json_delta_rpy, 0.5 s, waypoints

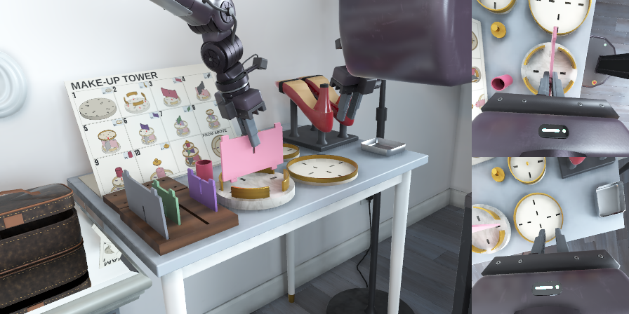R 387 -157 152, 34 -3 -94, -9 -100 0, 20. L 424 89 128, 2 -31 -95, -100 -8 1, 5. Base. Camera -330 567 389, 82 -47 -32, -51 -86 -6

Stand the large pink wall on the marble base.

{"right": {"position": {"x": -0.5, "y": 0.4, "z": 0.4}}, "left": {"position": {"x": 0.0, "y": 1.8, "z": -7.6}, "rotation": {"roll": 0.0, "pitch": -0.2, "yaw": 0.2}, "grip": 0.00}}
